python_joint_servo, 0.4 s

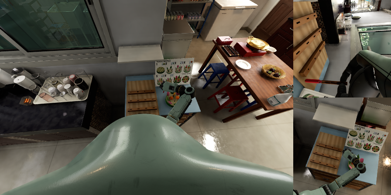R joints 43 19 83 66 -90 -132, 632 -219 226, 77 2 -63, 12 98 17, 0, tips 22 42 129, 25 65 131, 8 53 83, -14 49 73. Torso joints 789. Camera 97 -6 952, 50 -4 -86, -8 -100 0
arm.servo_j([0.750, 0.329, 1.454, 1.144, -1.563, -2.306])
arm.gripper.move(0.000)
arm.move_thumb(0.022, 0.042, 0.129)
arm.move_index(0.025, 0.065, 0.131)
arm.move_middle(0.008, 0.053, 0.083)
arm.move_ring(-0.014, 0.049, 0.073)
torso.move(0.789)

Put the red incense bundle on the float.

arm.servo_j([0.928, 0.426, 1.254, 1.158, -1.681, -2.469])
arm.gripper.move(0.001)
arm.move_thumb(0.022, 0.043, 0.127)
arm.move_index(0.025, 0.063, 0.129)
arm.move_middle(0.008, 0.053, 0.082)
arm.move_ring(-0.014, 0.049, 0.074)
